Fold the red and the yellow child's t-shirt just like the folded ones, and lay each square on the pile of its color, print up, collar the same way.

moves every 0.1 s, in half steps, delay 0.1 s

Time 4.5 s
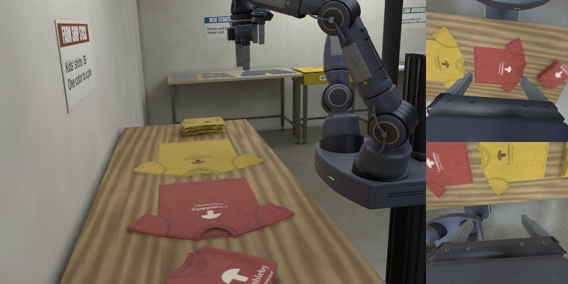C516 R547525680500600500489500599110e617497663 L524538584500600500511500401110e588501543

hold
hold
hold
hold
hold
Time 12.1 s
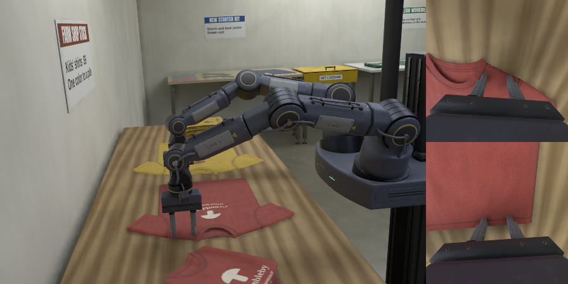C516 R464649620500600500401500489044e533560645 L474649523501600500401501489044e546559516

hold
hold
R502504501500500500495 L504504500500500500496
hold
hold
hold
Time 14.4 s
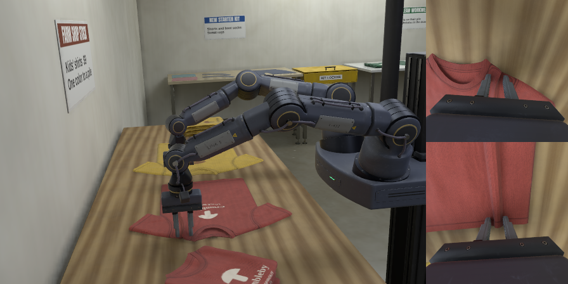C516 R464649621500600500401500490027e533560645 L474649523500600500401500489027e546559516

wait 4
R504504500
L503504499500500500503
hold
hold
hold
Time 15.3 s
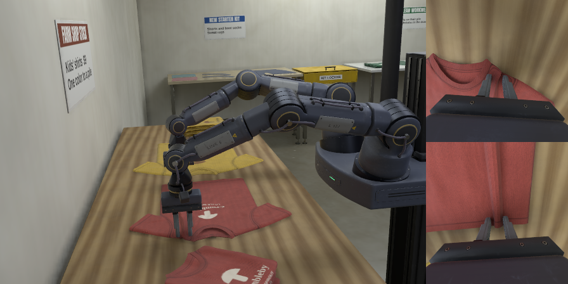C516 R464649621500600500401500490027e533560645 L474649523500600500401501489024e545559516

hold
L504504500499500502497
hold
hold
hold
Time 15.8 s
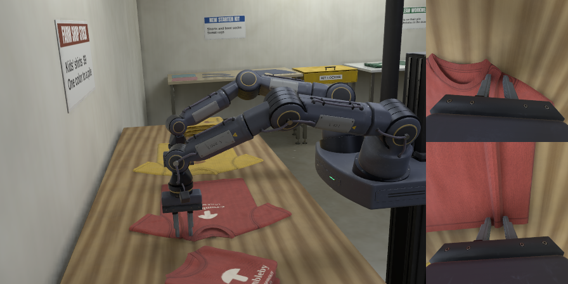C516 R464649621500600500401500490027e533560645 L474649523500600500401500489024e546558516

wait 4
L502504501500500500503
hold
hold
hold
L504504500500500500497
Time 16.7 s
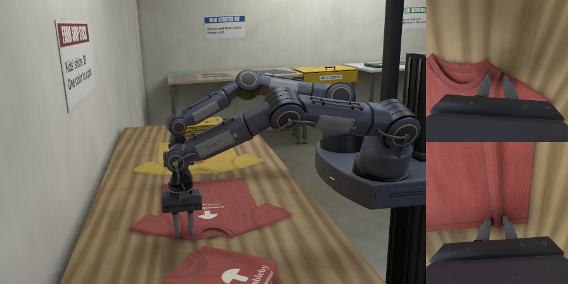C516 R464649621500600500401500490027e533560645 L474649523500600500401500489027e546558516

hold
hold
L503504499500500500496
L503504499500500500509
L502504501
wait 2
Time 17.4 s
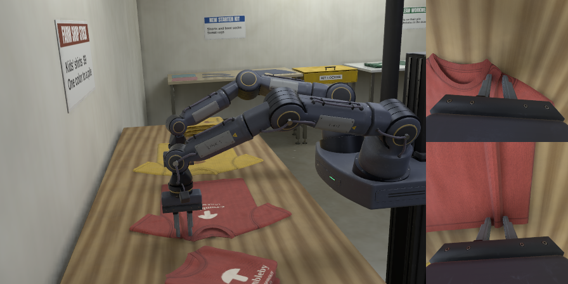C516 R464649621500600500401500490027e533560645 L474649523500600500401500489026e546558516

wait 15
R504502500500500500495 L503504499500500500496
hold
hold
hold
hold
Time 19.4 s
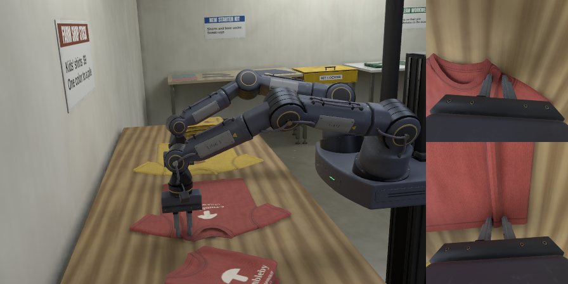C516 R464649621500600500401500490022e533560645 L474649523500600500401500489023e546558516

hold
R502504501500500500496 L504504500500500500495
hold
R502502501500500500497
R502502501500500500491
R503504499500500500497 L502504501500502500496
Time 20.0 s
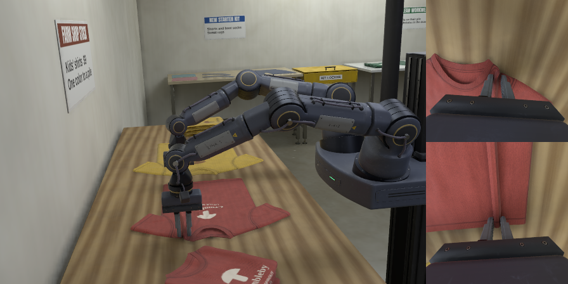C516 R464649621500600500401500490015e533560645 L474649523500600500401500489018e546558516

R504504500500500500504
L503504499500500500500
hold
hold
hold
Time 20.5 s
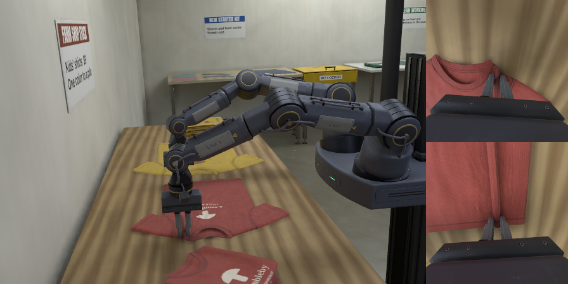C516 R464649621500600500401500490013e533560645 L474649523500600500401500489014e546559516

R502502501500500500497 L503504499500500500496
hold
R503504499500500500497
R503504499500500500506
hold
L504504500500500500497
hold
L504504502498500499505
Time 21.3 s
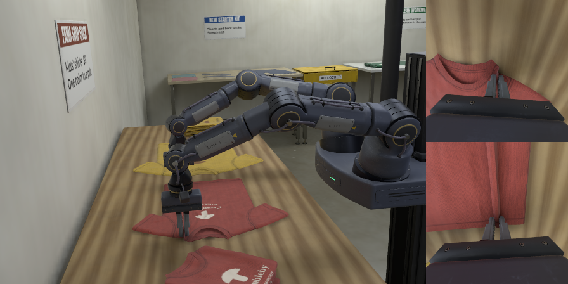C516 R464649620500600500401500490010e533560645 L474649523500600501401500489005e546559516

hold
L503504499500500500500
hold
hold
hold
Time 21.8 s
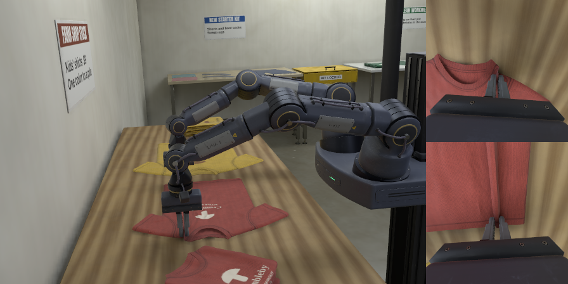C516 R464649620500600500401500490010e533560645 L474649523500600500401500489005e546559516

hold
hold
hold
R504502502500498500504 L504504502500500500497
hold
hold
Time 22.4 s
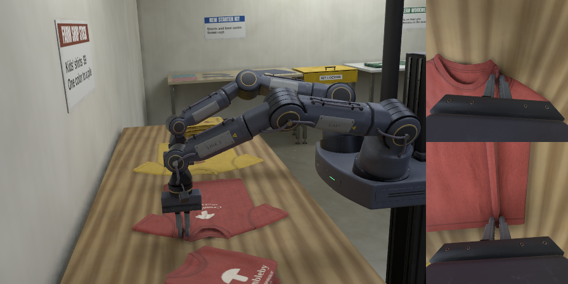C516 R464649621500600500401500489010e533560645 L474649523500600500401500489010e546559516

hold
L504504500
hold
R503504499500500500490
hold
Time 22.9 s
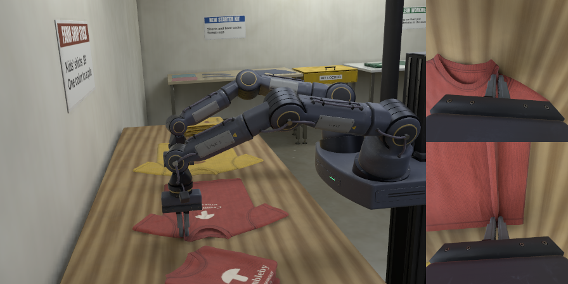C516 R464649621500600500401500489004e533560645 L474649523500600500401500489005e546558516

hold
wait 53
R504494500 L504496500
R504482502499500502500 L504484500499500502500
R504466502 L504468500
R504454502498500504500 L504452500498500504500
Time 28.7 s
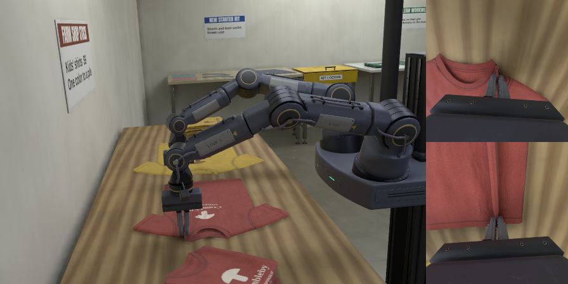C516 R464647621499600500401499489003e533559645 L474647522499600500401499489005e546557516

R504442502500500504500 L503442499500500504500
R504436502499500506500 L503436497499500506500
R502432501499500506500 L503432497499500506500
R502432501499500506500 L503432499
R502434501499500506500 L500434500500500504500
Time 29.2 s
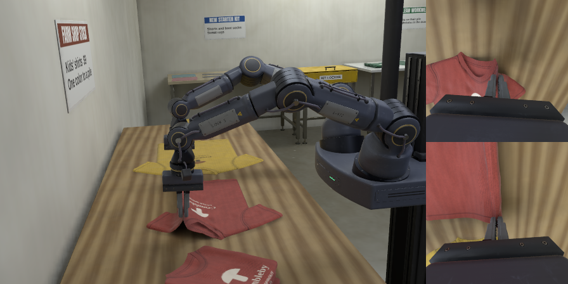C516 R464632621495600499401495489003e536548648 L475632522495600499401495489005e550546514

R502432501499500506500 L500434500499500508500
R500432500499500508500 L501432498498500510500
R498432499500500511500 L501434498498500510500
R497434501500500511500 L498434499500500511500
R497434501500500511500 L496434500500500511500
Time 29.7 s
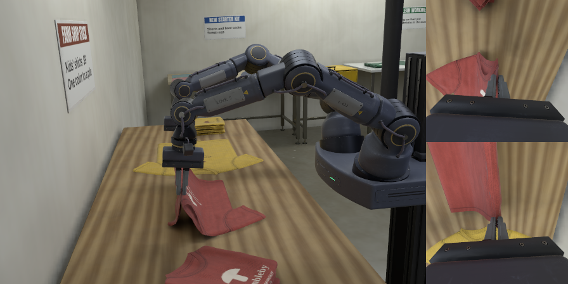C516 R464615621488599499401487489003e541537650 L474615522488599498401488490005e555535514

R496432500500500511500 L496432500500500511500
R496434498500500511500 L496434498500500511500
R496434498499500513500 L496434498500500511500
R496432500499500513500 L495430498499500513500
R494432499499500513500 L495432498497500512500
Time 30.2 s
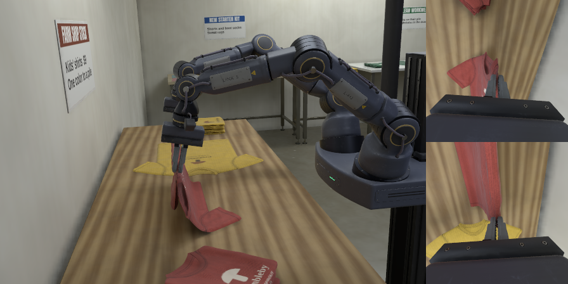C516 R462598621478597498403478489003e547529651 L472598522478598498403478490005e561526513

R494432499499500513500 L494432499497500512500
R492432499499500513500 L492432499499500513500
R491432500498500514500e513486506 L492432499498500514500
R491434500498500514500 L492434499498500514500
R491432500498500514500 L489434500498500514500
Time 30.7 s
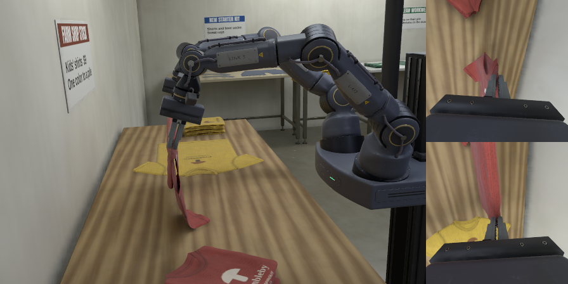C516 R460581620467594496406467490003e552523652 L470581522467594496406467490005e567520514

R487432499498500514500 L488432497499500513500
R487432499500500515500 L488432497499500513500
R488440497499500513500 L489438500499500513500
R492446499500500511500 L491448500500500511500
R494460499499500508500 L494460499500500509500
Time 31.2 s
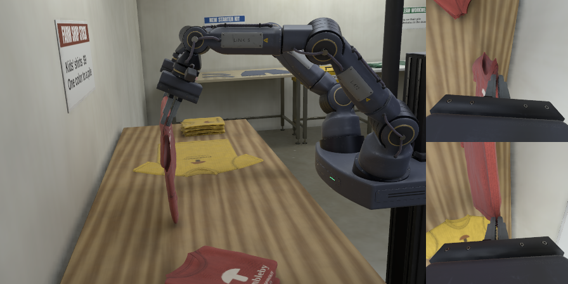C516 R456565620457590495411456490003e555519651 L466565521457590495410457491005e570517515

R496472500499500506500 L496472498499500506500
R498484499 L498484499
hold
hold
hold
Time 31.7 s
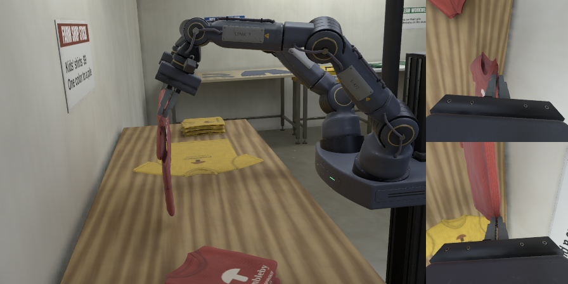C516 R455560620454588495412453490003e556518650 L465560521454589495412453491005e570516516

hold
hold
hold
hold
hold
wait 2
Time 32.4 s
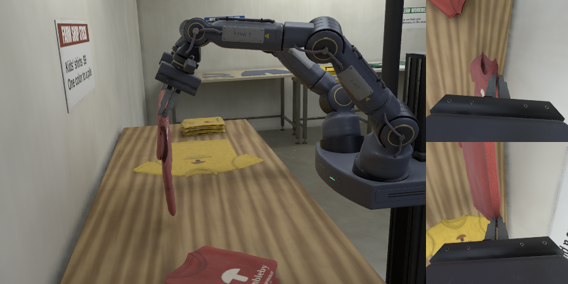C516 R455560620454588495412453490003e556518650 L465560521454589495412453491005e570516516

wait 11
R508504501 L509504500
R514512502 L515512500
R525520503 L526520501
R531528503 L531528503
R538534504 L539534502
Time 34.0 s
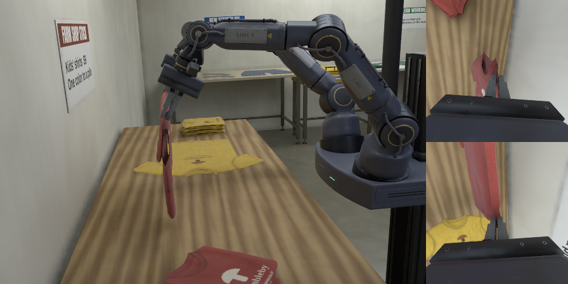C516 R457563620453588495412453490003e558516652 L467563522454589495412453491005e573514515

R541540505 L542540504
R546542505 L544542504
R545540507 L546540505
R546540505 L546540505
R546538505 L546538505
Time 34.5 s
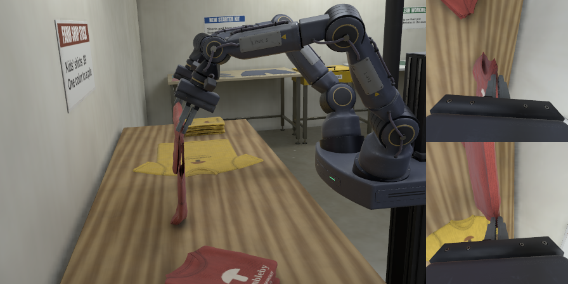C516 R469574622453588495412453490003e567511659 L479574523453588495412453491005e583508511

R548540506 L549540504
R549538504 L549538504
R549536504 L549538504
R546536505 L548538506
R548538506 L549538504
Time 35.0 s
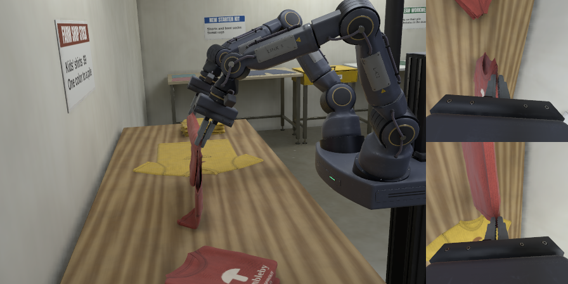C516 R479583623453588495412453490003e573507661 L489584524453588495412453491005e589505510

R548538506 L549538504
R549538504 L549536504
R548538506 L548538506
R547538503 L547538503
R546540505 L546540505
